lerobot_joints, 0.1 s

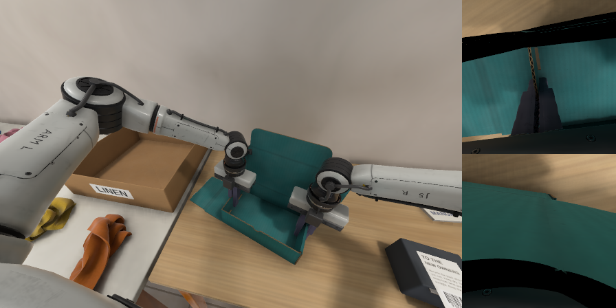R joints 99 24 -115 98 -85 67 -98, 445 -94 16, 0 0 -100, -19 -98 0, 13. L joints 102 27 -122 93 101 -63 49, 479 143 15, 0 0 -100, -19 -98 0, 3. Torso joints 309. Base. Camera 149 31 511, 74 28 -61, 36 -93 0
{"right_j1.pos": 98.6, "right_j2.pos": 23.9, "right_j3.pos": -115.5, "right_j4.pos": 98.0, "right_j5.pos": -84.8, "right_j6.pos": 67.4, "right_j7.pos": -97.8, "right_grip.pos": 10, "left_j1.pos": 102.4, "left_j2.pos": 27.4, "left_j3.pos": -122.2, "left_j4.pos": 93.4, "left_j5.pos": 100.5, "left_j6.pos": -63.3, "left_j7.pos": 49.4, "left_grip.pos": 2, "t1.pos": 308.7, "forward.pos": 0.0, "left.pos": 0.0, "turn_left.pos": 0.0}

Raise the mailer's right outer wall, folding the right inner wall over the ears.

{"right_j1.pos": 98.6, "right_j2.pos": 23.9, "right_j3.pos": -115.4, "right_j4.pos": 97.8, "right_j5.pos": -84.6, "right_j6.pos": 67.5, "right_j7.pos": -98.1, "right_grip.pos": 5, "left_j1.pos": 101.4, "left_j2.pos": 27.1, "left_j3.pos": -122.7, "left_j4.pos": 92.9, "left_j5.pos": 100.0, "left_j6.pos": -62.5, "left_j7.pos": 49.5, "left_grip.pos": 0, "t1.pos": 308.1, "forward.pos": -0.2, "left.pos": 0.0, "turn_left.pos": 0.0}
